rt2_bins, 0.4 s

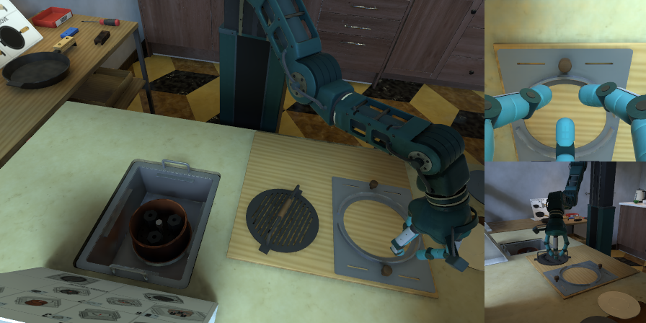R 418 497 913, 0 0 -100, -37 -93 0, 30, tips 0 -23 153, 20 12 153, -20 12 153. Base. Camera 813 238 1465, -65 -18 -73, -32 95 5

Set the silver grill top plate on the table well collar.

0 128 128 99 128 128 128 203 128 128 128 128 128 128 128 128 128 128 128 128
